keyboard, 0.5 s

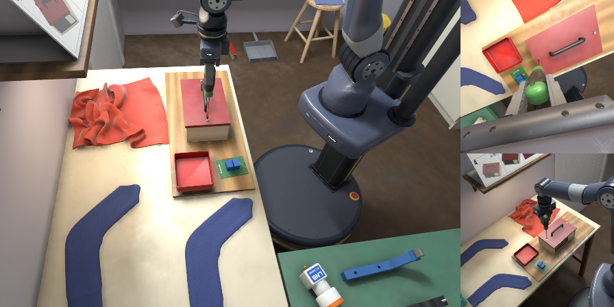R -12 556 677, -2 100 1, -1 -1 100, 32. Base. Camera 843, 6 80 60, 100 -8 0

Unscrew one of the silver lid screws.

> a2 w3 k1 e62 x32
